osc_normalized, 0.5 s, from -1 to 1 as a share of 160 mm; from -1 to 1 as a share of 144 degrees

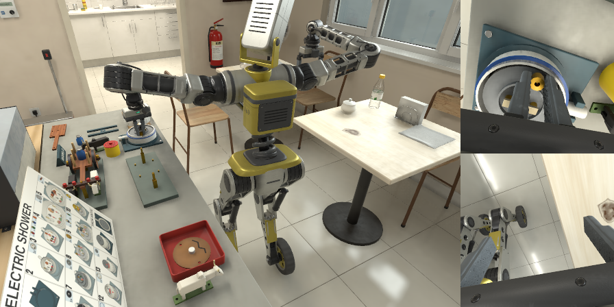R 288 -404 241, 0 0 -100, 0 -100 0, 110. L 265 463 66, 0 0 -100, -21 98 0, 16. Base. Camera -966 480 697, 79 -29 -54, -34 -94 -1

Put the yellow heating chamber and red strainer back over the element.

[0.000, 0.000, 0.000, 0.000, 0.000, 0.000, -1.00, -0.003, -0.004, 0.100, 0.000, 0.000, 0.000, 0.50, 0.000, 0.000, 0.000]
